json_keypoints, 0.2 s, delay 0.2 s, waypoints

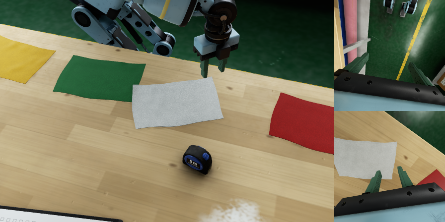R 443 -484 107, 0 0 -100, 74 68 -1, 45. L 431 -30 238, 0 0 -100, 0 100 0, 110. Camera 542 -1205 802, -20 60 -77, 96 30 -2
{"right": {"points": [443.8, -483.9, 226.9, 419.1, -506.4, 107.1, 467.3, -462.1, 106.8]}, "left": {"points": [431.2, -30.4, 357.5, 431.3, 34.5, 237.5, 431.4, -95.5, 237.6]}}

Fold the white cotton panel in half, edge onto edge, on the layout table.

{"right": {"points": [451.8, -495.3, 187.9, 424.1, -509.4, 67.8, 480.0, -481.7, 67.9]}, "left": {"points": [431.3, -30.5, 357.5, 431.4, 34.5, 237.4, 431.5, -95.5, 237.5]}}
